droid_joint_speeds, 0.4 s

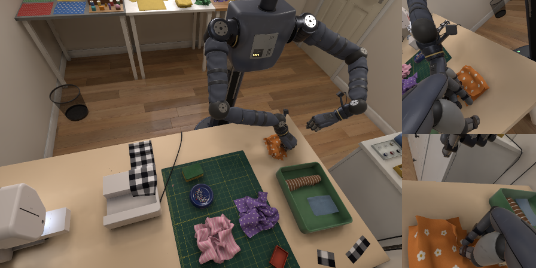R joints 55 13 -94 87 32 -46 50, 459 111 772, -7 8 -99, 73 69 0, 0, tips 15 36 125, 17 49 125, 7 45 63, -10 43 56, -22 42 51. L joints 59 61 -77 95 112 -70 -76, 431 251 872, -9 2 -100, 20 98 0, 10, tips 15 -29 125, 15 -65 125, 6 -44 74, -10 -40 66, -22 -39 59. Torso joints 729. Base. Camera 874 -573 1677, -54 23 -81, 28 96 8

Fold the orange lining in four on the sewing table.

[0.06, 0.06, 0.04, 0.16, 0.04, -0.11, 0.01, 1.00, 0.001, 0.002, -0.002, 0.000, 0.000, 0.000, 0.000, 0.000, 0.000, 0.000, 0.000, 0.000, 0.000, 0.000, 0.000, 0.00, 0.00, 0.00, 0.00, 0.00, 0.00, 0.00, 0.89, 0.000, 0.000, 0.000, 0.000, 0.000, 0.000, 0.000, 0.000, 0.000, 0.000, 0.000, 0.000, 0.000, 0.000, 0.000, 0.000, 0.000, 0.000, 0.000]
